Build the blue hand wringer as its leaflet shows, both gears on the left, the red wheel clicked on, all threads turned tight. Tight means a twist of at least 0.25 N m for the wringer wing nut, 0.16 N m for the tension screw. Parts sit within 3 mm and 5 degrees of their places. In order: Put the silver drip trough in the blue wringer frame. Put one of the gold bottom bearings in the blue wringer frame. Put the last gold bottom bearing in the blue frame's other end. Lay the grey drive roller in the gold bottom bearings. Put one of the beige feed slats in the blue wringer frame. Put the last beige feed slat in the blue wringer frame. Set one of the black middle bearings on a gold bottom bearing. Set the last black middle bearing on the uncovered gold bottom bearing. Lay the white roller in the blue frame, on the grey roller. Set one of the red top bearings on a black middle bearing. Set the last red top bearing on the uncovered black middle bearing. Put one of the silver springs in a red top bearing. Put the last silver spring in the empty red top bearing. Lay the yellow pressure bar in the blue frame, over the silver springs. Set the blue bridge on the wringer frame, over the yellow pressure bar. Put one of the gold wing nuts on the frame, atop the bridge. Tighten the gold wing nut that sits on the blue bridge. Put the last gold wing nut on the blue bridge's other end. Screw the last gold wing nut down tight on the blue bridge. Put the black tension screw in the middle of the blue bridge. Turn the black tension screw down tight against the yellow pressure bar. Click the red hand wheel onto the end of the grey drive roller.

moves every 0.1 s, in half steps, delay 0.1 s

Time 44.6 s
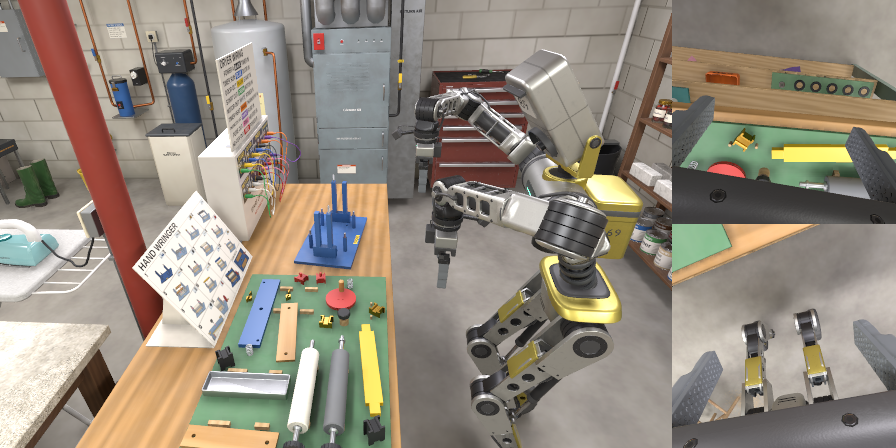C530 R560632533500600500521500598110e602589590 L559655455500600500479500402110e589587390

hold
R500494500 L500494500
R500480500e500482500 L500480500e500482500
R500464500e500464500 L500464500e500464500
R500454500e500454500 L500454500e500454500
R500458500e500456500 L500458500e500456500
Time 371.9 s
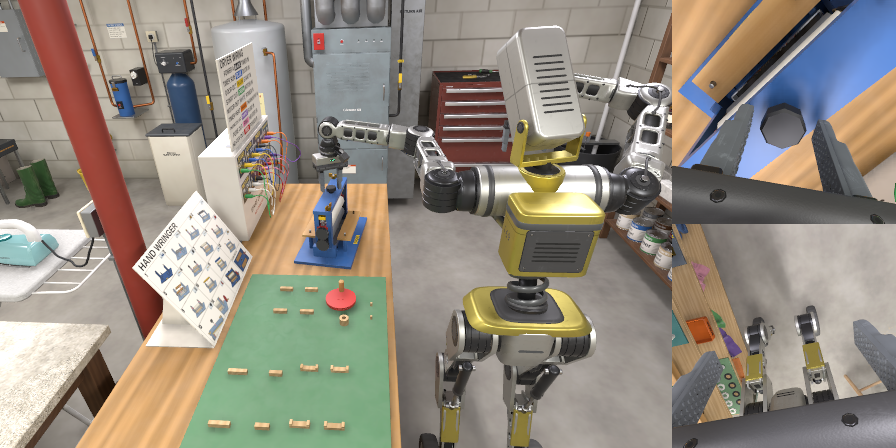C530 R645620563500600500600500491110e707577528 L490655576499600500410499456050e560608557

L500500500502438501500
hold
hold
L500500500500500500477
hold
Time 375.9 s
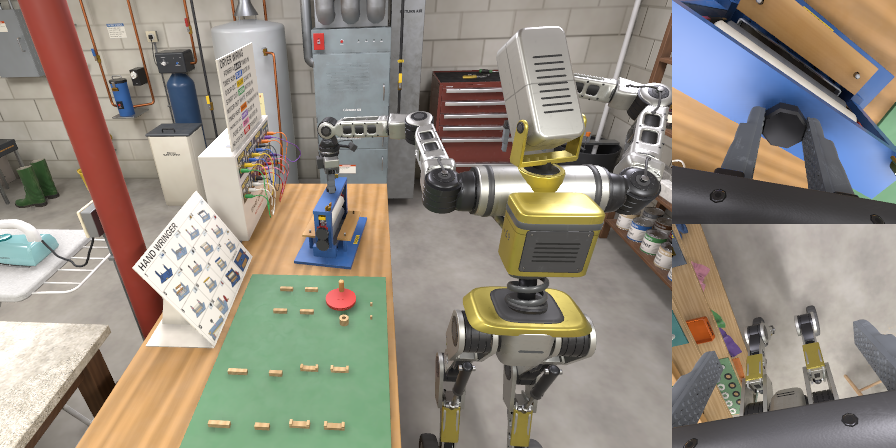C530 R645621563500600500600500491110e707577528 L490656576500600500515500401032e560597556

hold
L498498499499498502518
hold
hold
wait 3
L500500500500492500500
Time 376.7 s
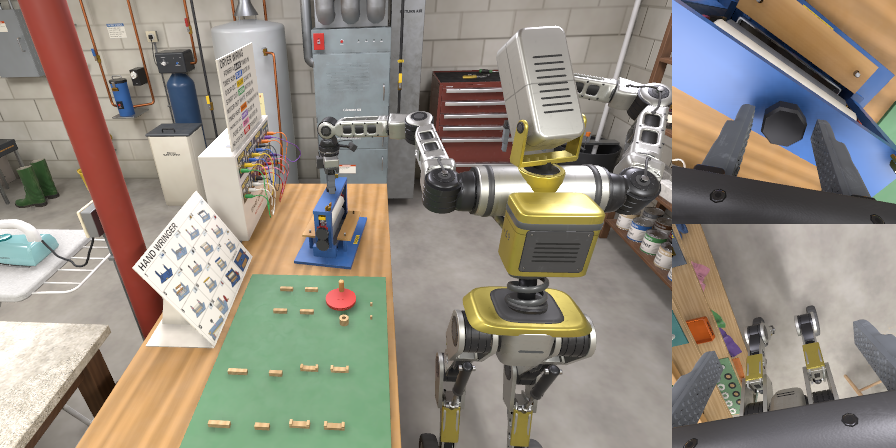C530 R645620563500600500600500491110e707577528 L490655576499600500515500401050e560597556

L502500501500456500500
L500500500500418500500
L500500500500400500500
L500502500502396501500
L500500500502394501500
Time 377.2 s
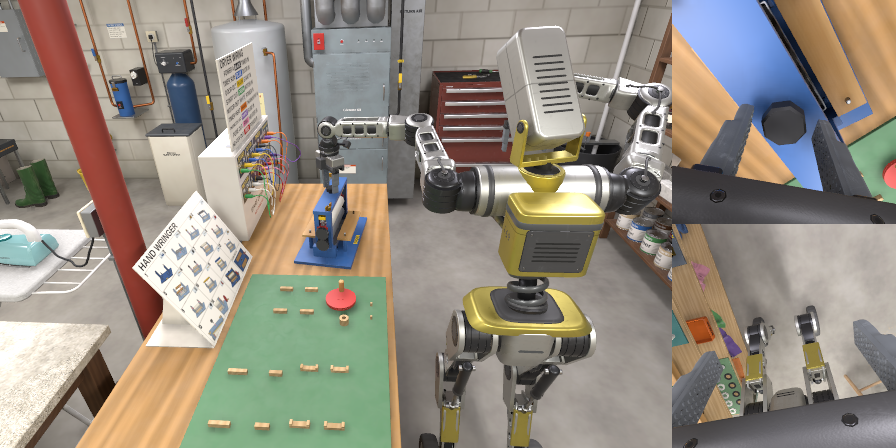C530 R645621563500600500600500491110e707577528 L490655576500600500568500427050e560600556

L502500501502394501500
L500500500500394500500
L500500500500394500500
L500500500502396501500
L500500500502396501500
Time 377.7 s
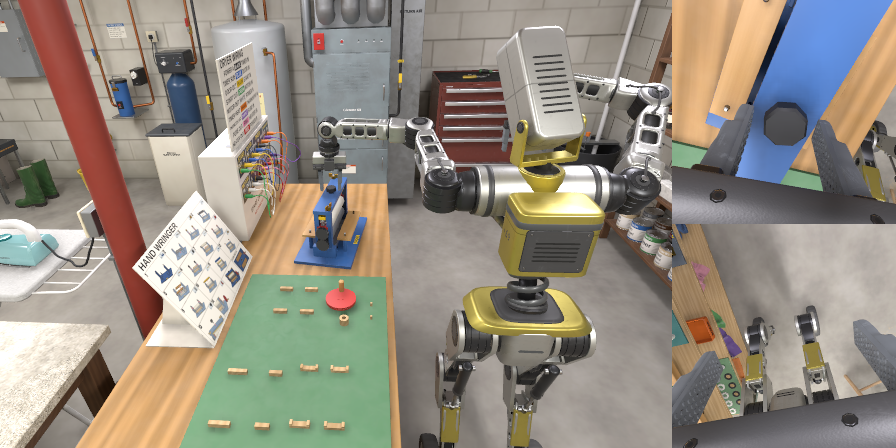C530 R645621563500600500600500491110e707577528 L490655576499600500600501507050e560602556

L500500500500394500500
L500500500500394500500
L500500500502394501500
L500500500502394501500
L500500500500396500500
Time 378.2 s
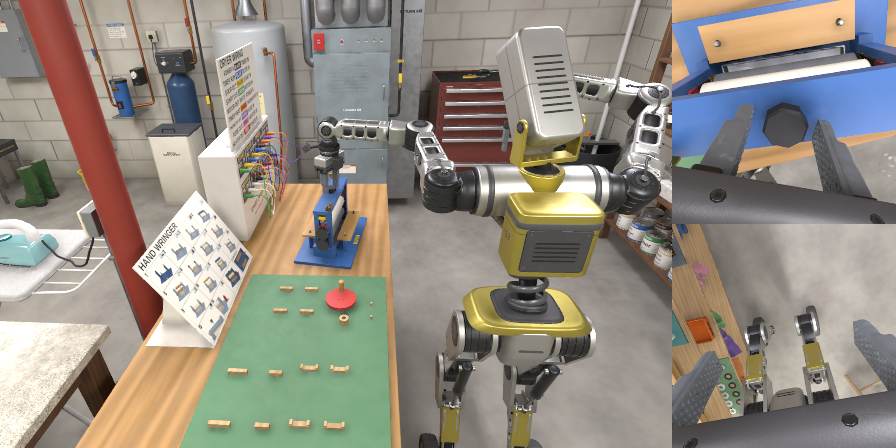C530 R645620563500600500600500491110e707577528 L490655576499600500550500587050e560604557

L500500500500396500500
L500500500502394501500
L500500500502394501500
L500500500500396500500
L500500500500396500500
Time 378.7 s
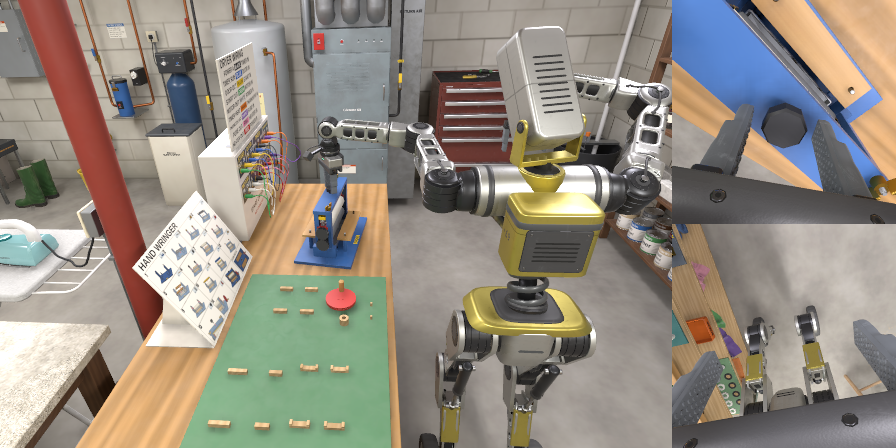C530 R645620563500600500600500491110e707577528 L490655576499600500447499585050e560606557

L500500500500394500500
L500500500502394501500
L500500500502394501500
L500500500500402500500
L500500500500438500500
